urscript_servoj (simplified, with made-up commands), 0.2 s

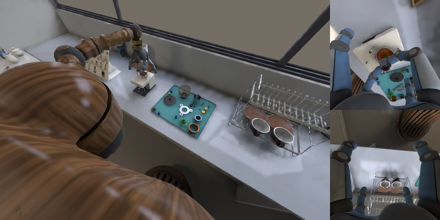R joints 102 97 -62 134 115 -104 -15, 365 -468 1303, 0 0 -100, 61 79 0, 195, tips 0 -110 179, 109 0 179, 0 109 179, -109 0 179. L joints 76 88 -91 81 88 -88 -152, 650 667 1075, 0 0 -100, 92 39 0, 29, tips 0 24 163, 116 0 177, 1 -24 163, -116 0 177. Torso joints 416. Base. Camera 94 42 1649, 47 33 -82, 57 -82 0
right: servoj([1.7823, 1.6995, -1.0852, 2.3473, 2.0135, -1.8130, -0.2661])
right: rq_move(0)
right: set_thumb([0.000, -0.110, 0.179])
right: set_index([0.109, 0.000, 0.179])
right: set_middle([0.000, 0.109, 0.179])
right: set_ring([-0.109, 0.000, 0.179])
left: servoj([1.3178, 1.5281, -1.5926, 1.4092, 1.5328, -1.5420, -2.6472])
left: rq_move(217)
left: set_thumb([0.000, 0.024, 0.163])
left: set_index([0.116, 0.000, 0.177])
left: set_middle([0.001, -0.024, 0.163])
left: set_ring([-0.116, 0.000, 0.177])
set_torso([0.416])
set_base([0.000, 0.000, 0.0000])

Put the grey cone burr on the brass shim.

left: servoj([1.3175, 1.5227, -1.5951, 1.4091, 1.5265, -1.5378, -2.6465])
left: rq_move(237)
left: set_thumb([0.000, 0.017, 0.158])
left: set_index([0.117, 0.000, 0.177])
left: set_middle([0.001, -0.012, 0.156])
left: set_ring([-0.115, 0.000, 0.177])
set_base([0.000, 0.000, -0.0001])
